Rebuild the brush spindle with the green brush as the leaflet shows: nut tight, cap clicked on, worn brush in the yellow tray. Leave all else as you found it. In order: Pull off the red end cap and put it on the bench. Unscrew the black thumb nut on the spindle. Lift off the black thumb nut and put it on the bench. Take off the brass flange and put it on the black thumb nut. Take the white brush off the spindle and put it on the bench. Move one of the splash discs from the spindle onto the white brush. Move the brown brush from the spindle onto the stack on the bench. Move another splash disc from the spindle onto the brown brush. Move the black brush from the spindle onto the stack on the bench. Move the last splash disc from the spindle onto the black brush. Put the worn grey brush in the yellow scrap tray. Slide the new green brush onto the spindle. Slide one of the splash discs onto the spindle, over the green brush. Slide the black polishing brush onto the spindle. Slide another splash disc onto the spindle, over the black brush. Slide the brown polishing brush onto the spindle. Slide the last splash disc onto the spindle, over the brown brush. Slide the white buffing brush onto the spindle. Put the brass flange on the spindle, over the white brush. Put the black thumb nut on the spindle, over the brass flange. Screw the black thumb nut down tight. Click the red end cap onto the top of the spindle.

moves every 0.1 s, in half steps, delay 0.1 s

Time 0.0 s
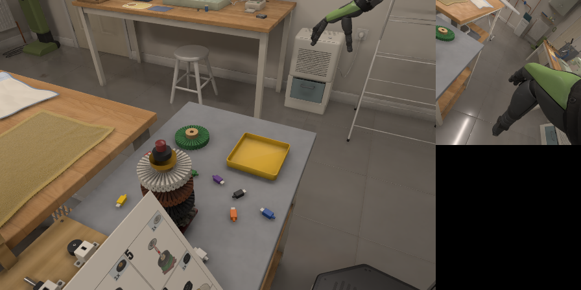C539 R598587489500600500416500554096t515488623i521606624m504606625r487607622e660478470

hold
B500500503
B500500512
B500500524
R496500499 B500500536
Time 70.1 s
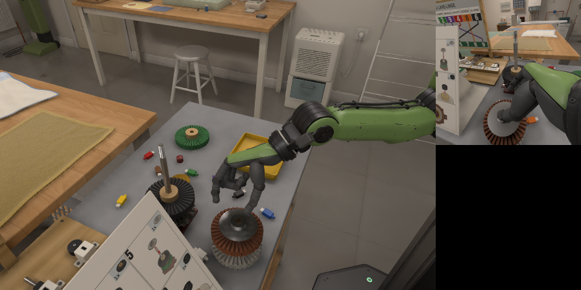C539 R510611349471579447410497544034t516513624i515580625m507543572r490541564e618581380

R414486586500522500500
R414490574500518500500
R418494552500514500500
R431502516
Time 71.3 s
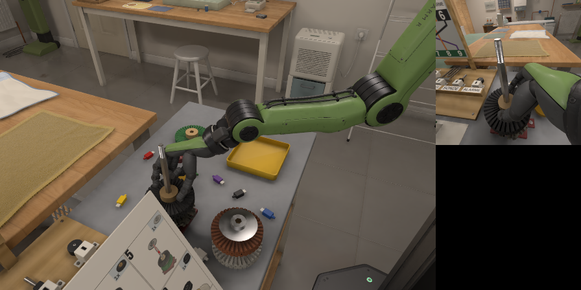C539 R477616361464579450417497555034t515513625i515581625m506543574r490540566e588576385

R500500500
Rt500504500i500496500
R500502500t500505500i500495500
R500504500t500505500i500495500
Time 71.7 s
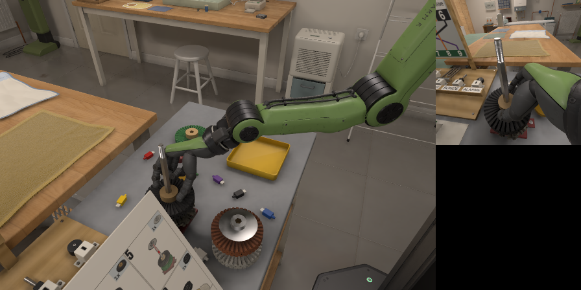C539 R477617361464579450417497555030t515516625i515578625m506543574r490540566e588576385

Rt500504500i500495500
Rt500504500i500495500
Rt500504500
Rt500505500i500495500
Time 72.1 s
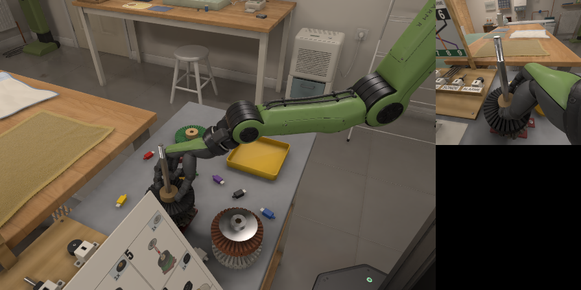C539 R477617361464579450417497555024t516519625i515573625m506543574r490540566e588576385

Rt499500500
Ri500498500
Rt500506499i501496499m500501500
Rt500512498i501491498m500500497r500500497
Rt501516497i501488498
Ri501488498m500500497r500500497
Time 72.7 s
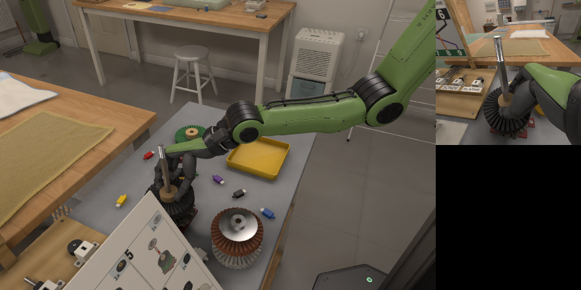C539 R477617361465579450417497555021t516521625i515571625m506543572r490540564e588576385

Rt501512498i501490498m501500497r500500497
R500498500t500508499i500494499m501500497
R500494500t500507499i500495499m500500497r500500497
R500484500m500500497r500501498
R500470500i501495499m500501498
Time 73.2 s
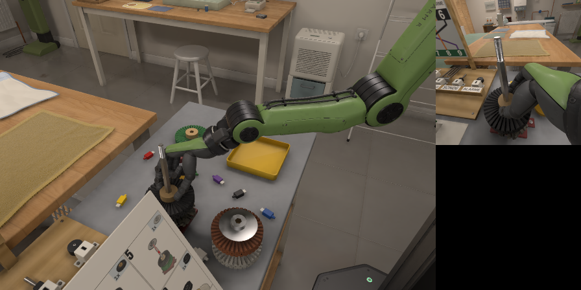C539 R477616361464579450417497555021t515521625i515571625m507543568r490540560e588576385

R500446500r500501499
R500426500500502500500i501494499r500501499
R500414500t501509498i501493498m500500499
R498410499500502500500t501511498i501492498m500501498r500501498
